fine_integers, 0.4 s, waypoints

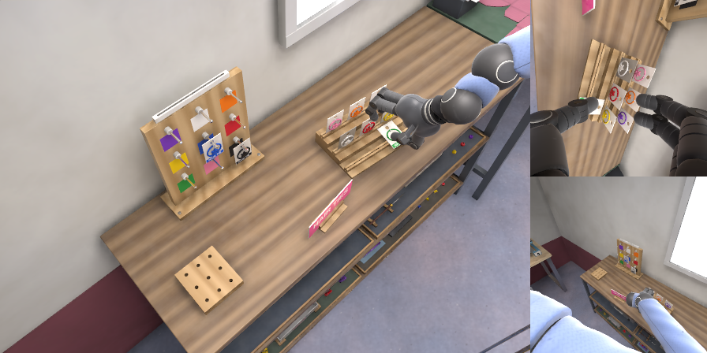R 591 -456 157, 59 -17 -79, 80 2 60, 57, tips 0 -44 172, 15 35 163, -15 35 162. Base. Camera 340 300 1069, 37 -41 -83, -79 -61 -5
59123,-45585,15665,18239,17601,4380,5699,0,-4426,17181,1517,3545,16258,-1517,3501,16154,0,0,0

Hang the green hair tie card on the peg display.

58715,-46460,15735,11748,23552,1312,4904,0,-3706,16172,1517,3528,16019,-1517,3455,15916,3,-2,0
